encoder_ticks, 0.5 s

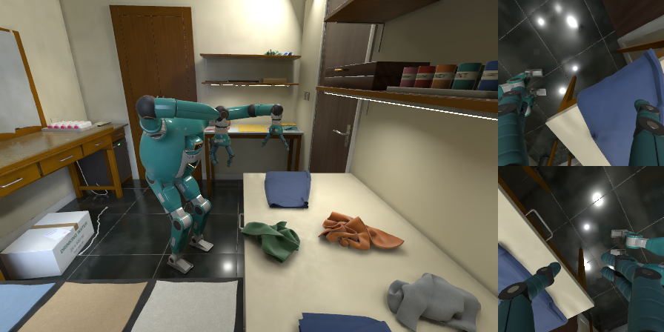R joints 135 72 -101 103 -67 82 55, 499 -203 968, -1 0 -100, -100 0 1, 59, tips 0 -39 145, 12 38 147, -12 38 147. L joints 109 65 -69 79 95 -97 -144, 592 254 947, 0 1 -100, 100 -7 0, 126, tips 0 86 140, 12 -86 141, -12 -86 141. Torso joints 397. Base. Camera 1102 -1054 1347, -44 82 -36, 88 48 1
3588,2870,902,3224,1285,2978,2668,59,0,-39,145,12,38,147,-12,38,147,3288,2783,1268,2948,3132,939,406,126,0,86,140,12,-86,141,-12,-86,141,397,0,0,2048

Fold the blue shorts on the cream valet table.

3588,2869,902,3223,1285,2978,2669,60,0,-39,145,12,38,147,-12,38,147,3287,2784,1268,2948,3132,939,405,126,0,87,140,12,-86,141,-12,-86,141,397,-7,61,2001
